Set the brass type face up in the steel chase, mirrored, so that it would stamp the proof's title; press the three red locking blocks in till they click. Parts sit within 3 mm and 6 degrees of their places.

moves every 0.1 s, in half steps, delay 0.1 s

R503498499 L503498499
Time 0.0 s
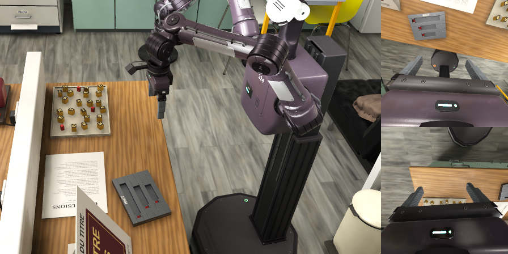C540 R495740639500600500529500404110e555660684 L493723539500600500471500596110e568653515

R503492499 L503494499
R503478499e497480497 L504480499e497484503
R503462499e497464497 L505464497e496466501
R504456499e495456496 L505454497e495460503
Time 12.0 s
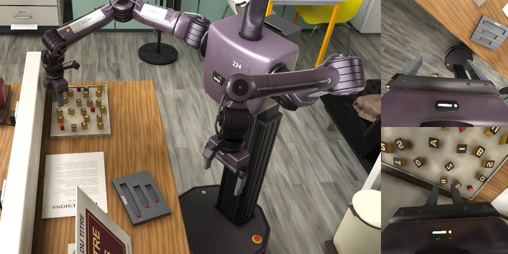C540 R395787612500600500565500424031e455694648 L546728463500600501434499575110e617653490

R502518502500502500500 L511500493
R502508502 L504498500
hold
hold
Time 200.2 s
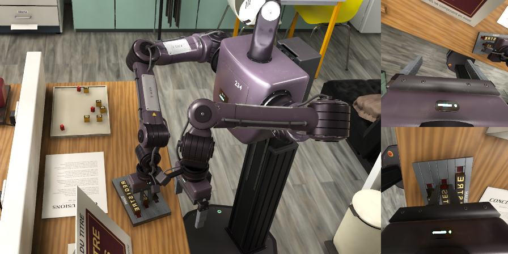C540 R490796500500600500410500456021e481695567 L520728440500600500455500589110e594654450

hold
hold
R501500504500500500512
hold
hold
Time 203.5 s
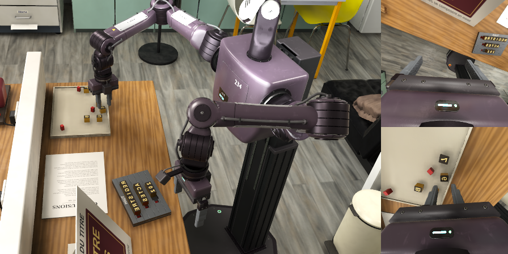C540 R438789620500600499586500551033e494700664 L519728440500600500455500589110e594654450

R500506502
hold
R504500499
hold
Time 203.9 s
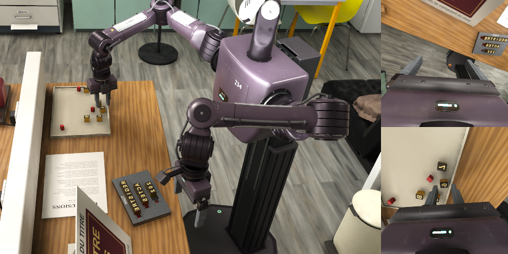C540 R438791622500600500588500547033e493700664 L519728440500600500455500589110e594654450

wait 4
R504498497
R503498495
hold
hold
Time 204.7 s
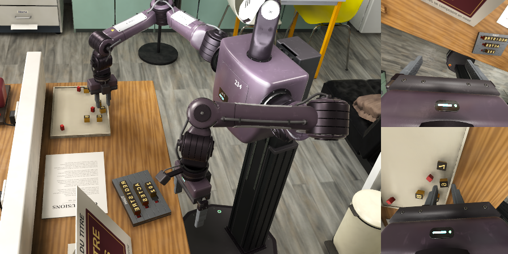C540 R438791621500600500588500547033e493700664 L519728440500600500455500589110e594654450

hold
R502508500500502500500
R500516500
R500520500
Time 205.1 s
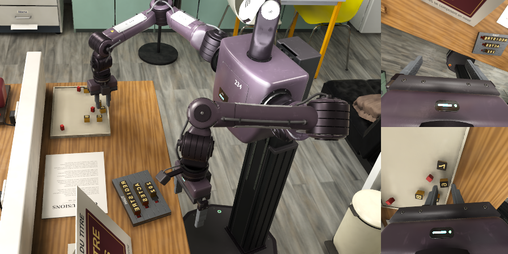C540 R438793621501600500589499546033e493701664 L520728440500600500455500589110e594654450

R500518500
R502516500
R502510500
hold
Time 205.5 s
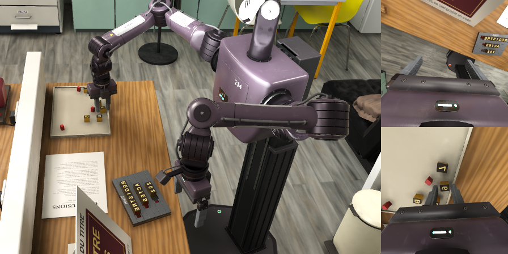C540 R437797621501600500589499546033e492701663 L519728440500600500455500589110e594654450

hold
hold
R502498500500500502467
hold
hold
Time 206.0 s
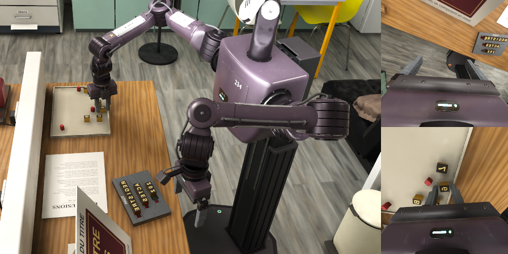C540 R437797621500600500589500546031e492701663 L519728440500600500455500589110e594654450

hold
hold
hold
R502494500
R504486499
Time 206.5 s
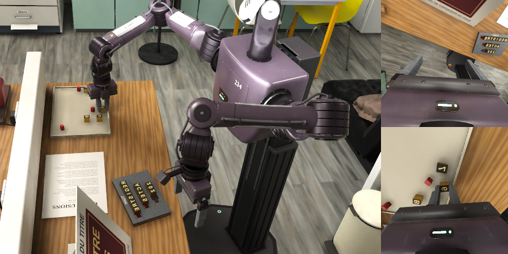C540 R437797621500600500589500546021e492701663 L519728440500600500455500589110e594654450

R504474499
R502464500
R505460493
R512464482
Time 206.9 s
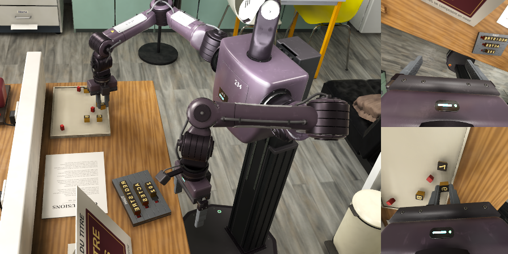C540 R438790621500600500589500546021e494700664 L520728440500600500455500589110e594654450

R523474460
R537488432
R550496410
R558498397500502500500e462488459
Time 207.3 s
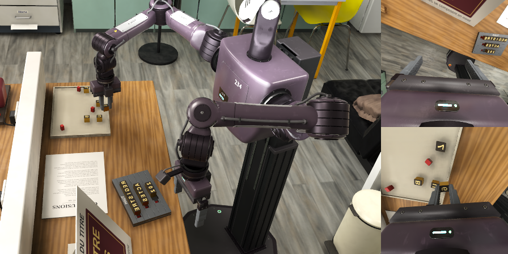C540 R445787607500600501589500546021e490700661 L519728440500600500455500589110e594654450

R561498390e457480452
R563498388
R563498388e449480427
R563498388e449474412
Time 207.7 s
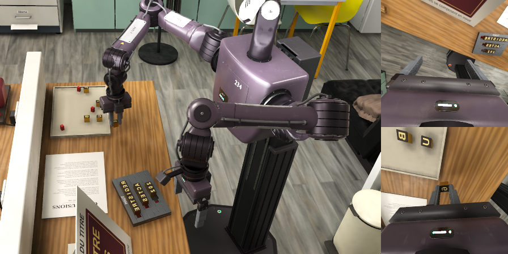C540 R458787582499600501589500546021e480695648 L520728440500600500455500589110e594654450

R561496388e452484408
R561498390e459488397
R563498388e465476388
R561498388e475480380
